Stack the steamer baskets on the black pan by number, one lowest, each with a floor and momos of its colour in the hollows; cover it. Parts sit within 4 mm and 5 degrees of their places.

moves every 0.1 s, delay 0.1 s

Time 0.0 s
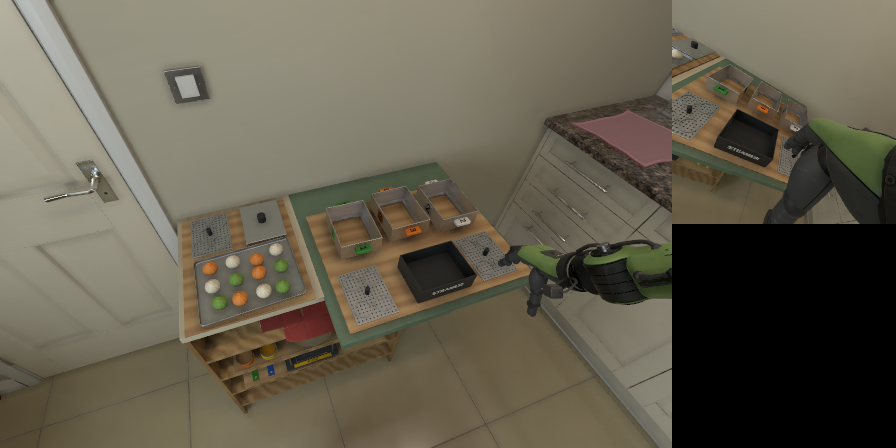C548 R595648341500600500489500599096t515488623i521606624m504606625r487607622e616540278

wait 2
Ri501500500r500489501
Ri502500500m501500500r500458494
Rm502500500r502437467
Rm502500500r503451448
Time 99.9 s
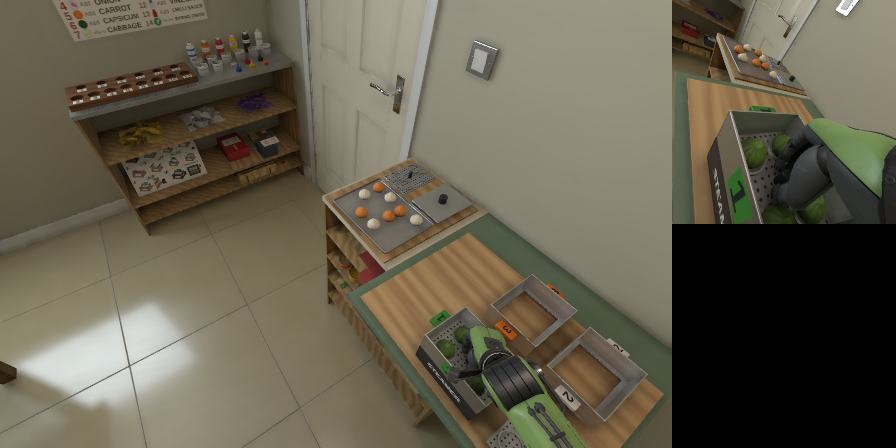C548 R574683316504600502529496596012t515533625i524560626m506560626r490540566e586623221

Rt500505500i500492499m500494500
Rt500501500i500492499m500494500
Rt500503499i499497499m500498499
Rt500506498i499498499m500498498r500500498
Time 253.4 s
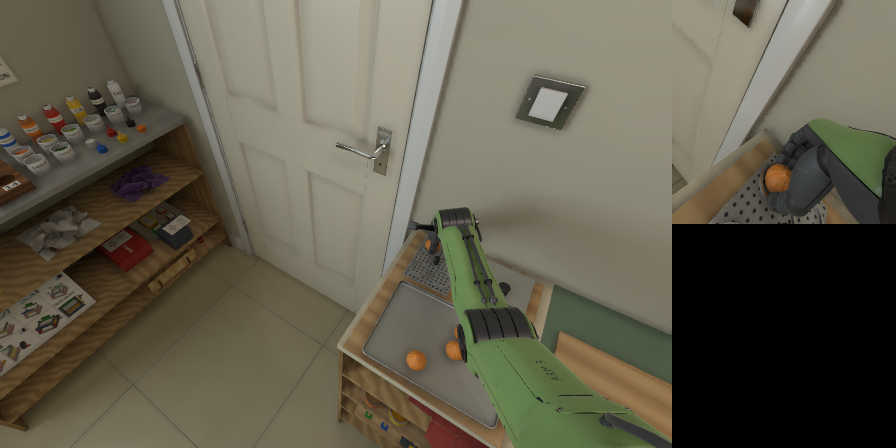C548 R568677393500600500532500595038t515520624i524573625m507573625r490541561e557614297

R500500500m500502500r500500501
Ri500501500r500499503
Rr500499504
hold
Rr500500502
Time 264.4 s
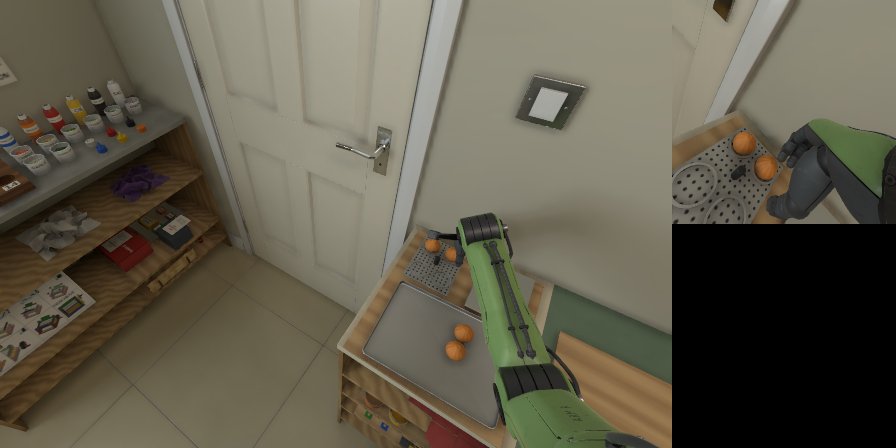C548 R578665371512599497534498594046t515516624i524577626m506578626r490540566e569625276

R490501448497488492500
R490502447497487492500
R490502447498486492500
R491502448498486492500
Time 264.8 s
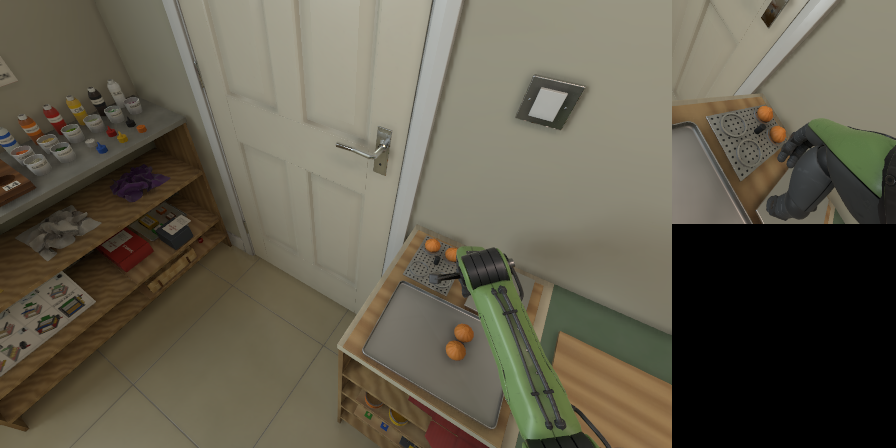C548 R575665346526597498513498599046t515516624i524577626m506578626r490540566e575630254

R492502452498486493500
R492502458499487494500
R494502469499490496500
R496501481499494497500
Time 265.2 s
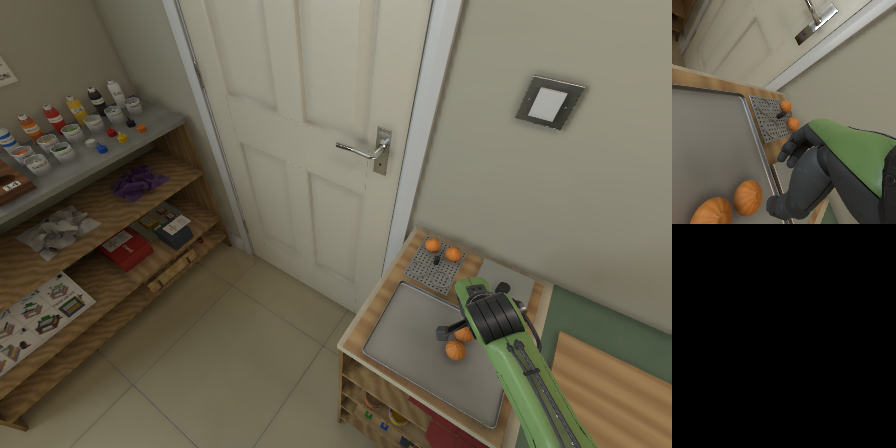C548 R573666332533594502497499600046t515516624i524577626m506578626r490540566e580628237

R497501492
hold
R499501500500500500500
R499500500
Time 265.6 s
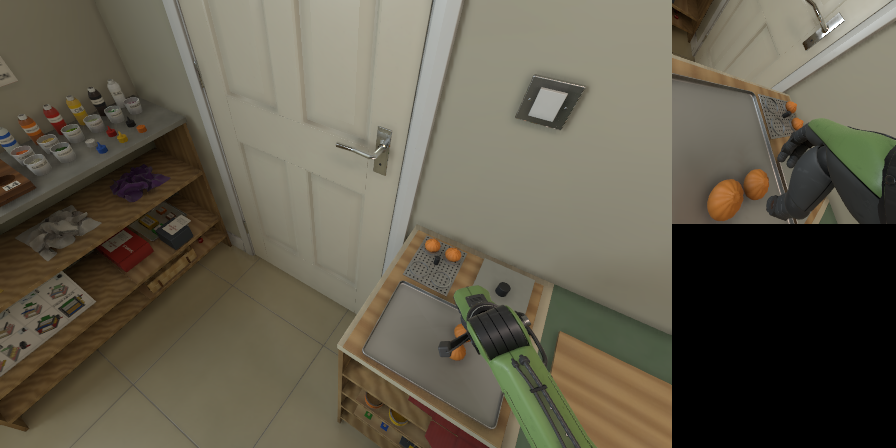C548 R572666329534594502495500600046t515516624i524577626m506578626r490540566e581628235

R500501499
R500506500500499500500
R500514500500497500500
R499520500500496500500
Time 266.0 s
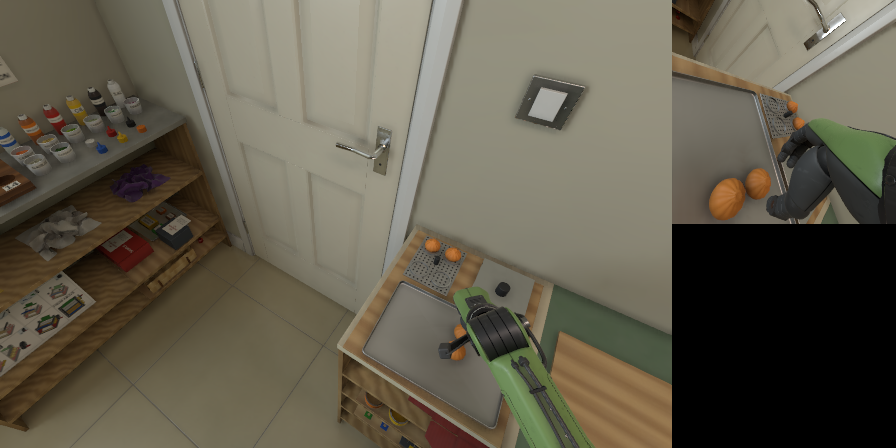C548 R572669329534594503493500600046t515516624i524577626m506578626r490540566e580628234

R499523499500496500500
R500521499500497500500
R500517500500498500500
R500509500500498500500
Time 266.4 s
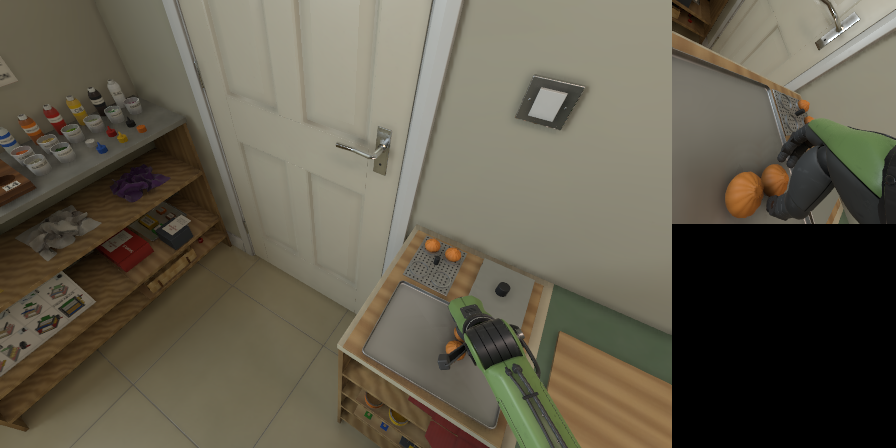C548 R572677329534594504488500599046t515516624i524577626m506578626r490540566e578629232

hold
R500500500500500500500
Rt500505500i500495500m500495500
Rt500506500i500494500m500494500
Ri500494500m500494500
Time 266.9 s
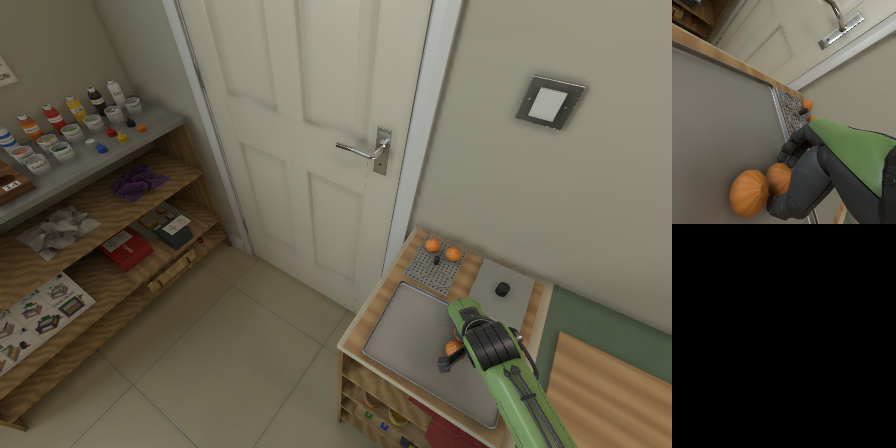C548 R572678329534594504488500599041t515518624i524574626m506575626r490540566e578629232

Rt500501500i500494500m500494500
Rt500503499i499498499m500498499
Rt501506499r500500498
Rt501508499i500498499m500498499r500500497
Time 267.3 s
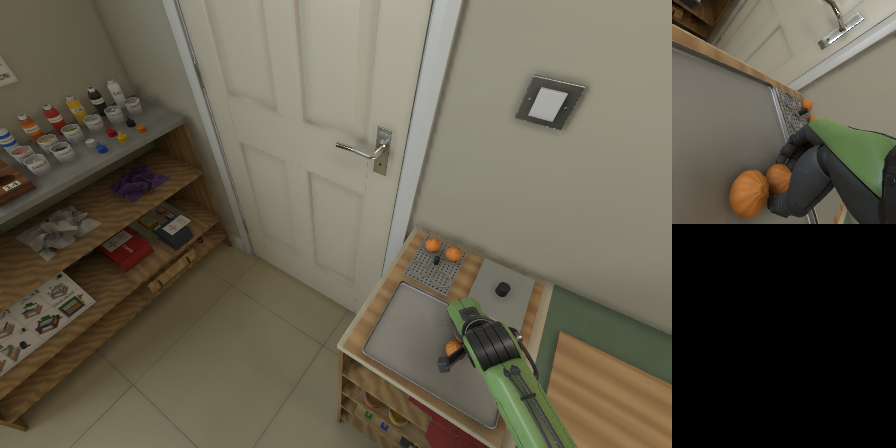C548 R572678329534594504488500599037t515519624i524571625m506572626r490540566e578629232

Ri500497500r500500497
Ri500496500r500500497
hold
hold
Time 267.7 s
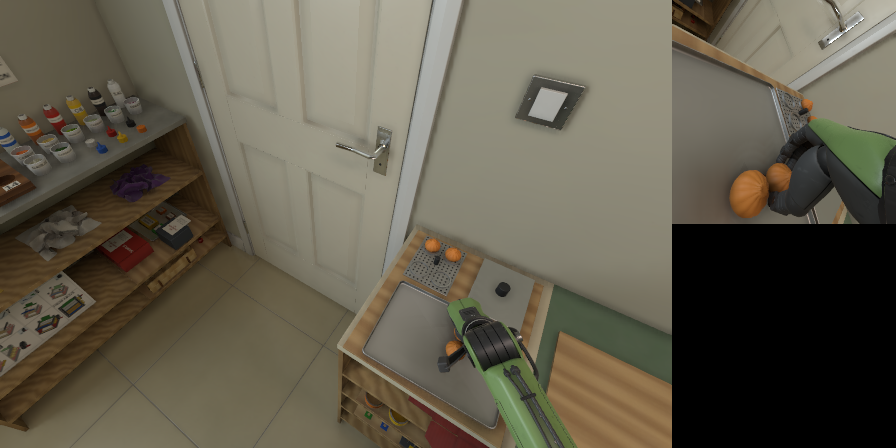C548 R572678329534594504488500599035t515521624i524571626m506572625r490540562e578629232

R499493500
R499485500500500499500
R499479502500500498500
R497476507500500498500
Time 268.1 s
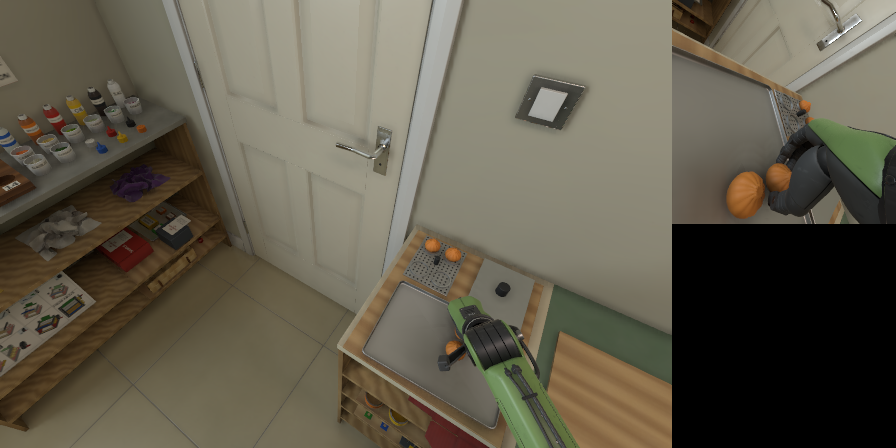C548 R572673330535593504488500599034t515522624i524570626m506571625r490540561e579629233

R492479519501501499500
R488485533501500501500
R484493545500499501500
R481497552499497501500
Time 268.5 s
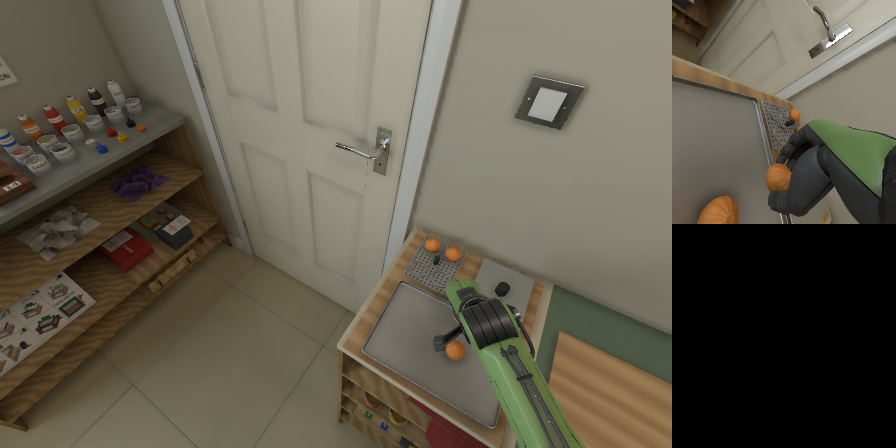C548 R569666339535593505488499599034t515522624i524570626m506571625r490540561e572632246

R479499554499495501500
R480500553500494501500
R481500550500494501500t499504499r500501499
R482500546500494500500
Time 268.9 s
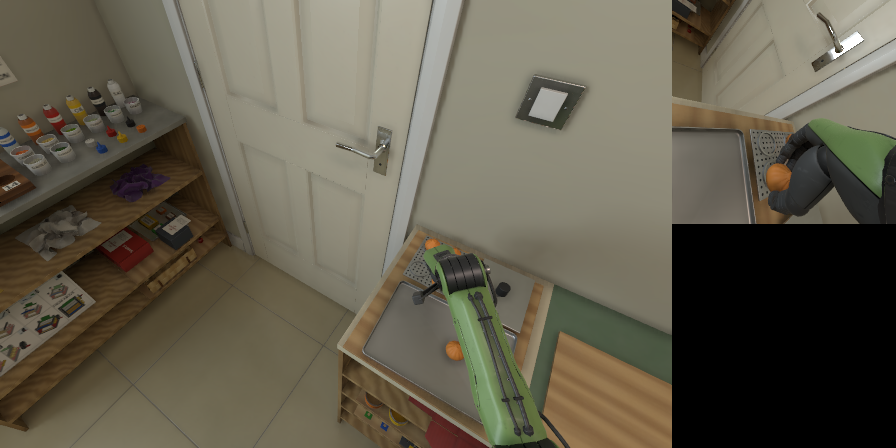C548 R559666364533594506480500598033t515522624i524570626m506571625r490541561e559632267

R487500534501495500500
R492500521501497500500
R496500509
hold
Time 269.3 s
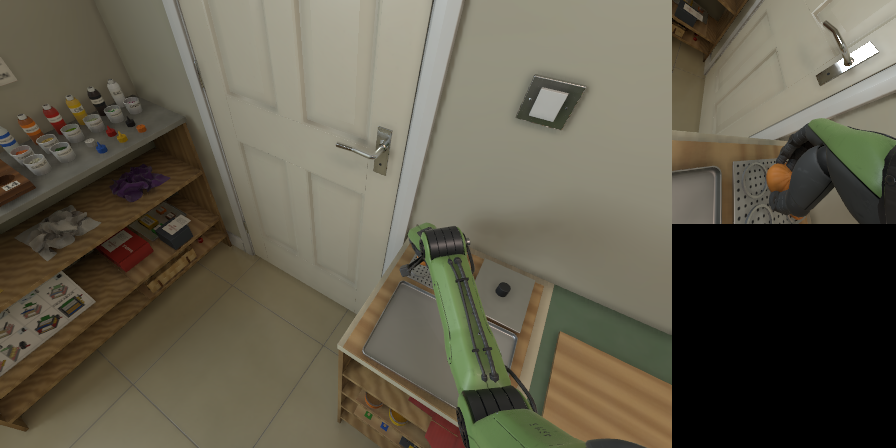C548 R556666375533594508475500597033t514522624i524570626m506571625r490541560e554629276

hold
hold
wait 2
R500499499t501504500
hold
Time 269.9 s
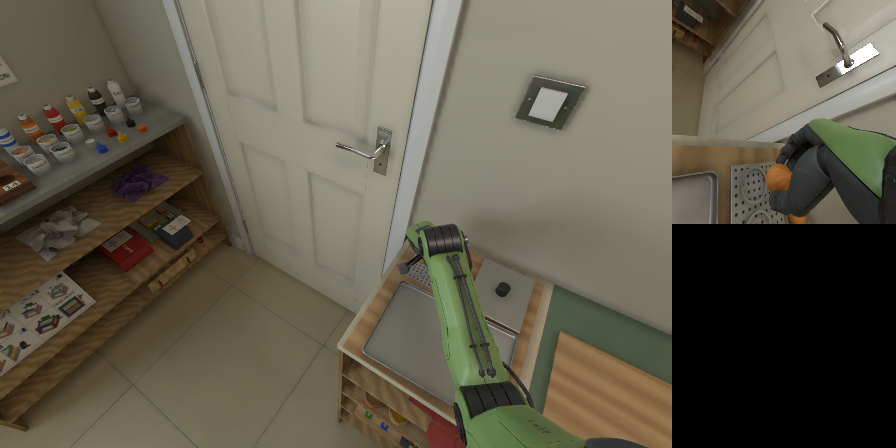C548 R555666375533594508475500597033t514522624i524570626m506571625r490541560e554629276

hold
hold
R500507500
R500514500500499500500
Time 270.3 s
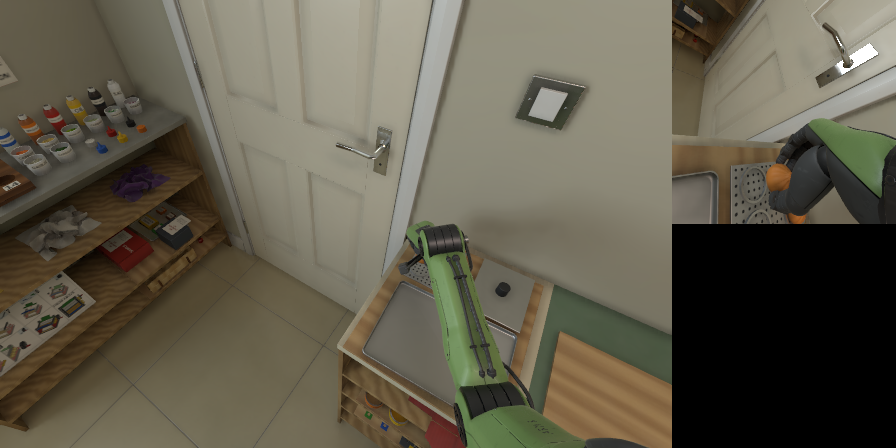C548 R556667375533594508475500597033t515522624i524570626m506571625r490541560e554629276

R499518500
R499519500500499500500
R499518500500499500500
R500514500t501503500i500498500m500499500
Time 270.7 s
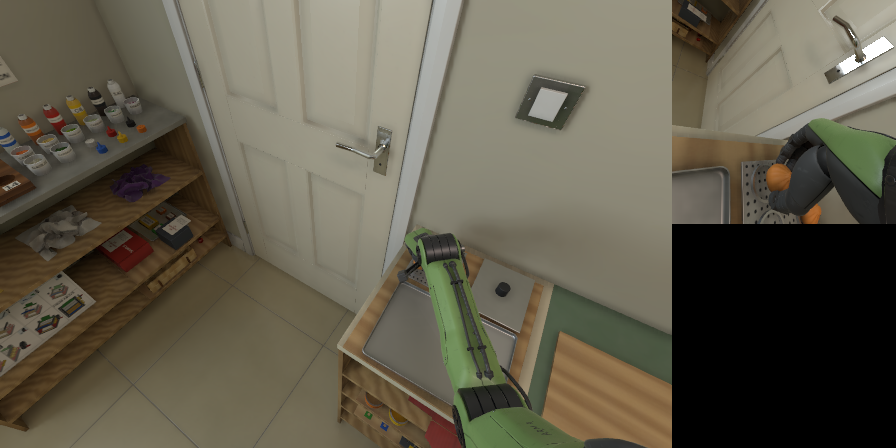C548 R555676375533594509474500596033t515522624i524570626m506571625r490541560e553630275

R500508500t500501500i500499500
Rt500499500i500501500m500501500
Rt500498500i500502500m500502500
Rt500497500i500504500m500504500
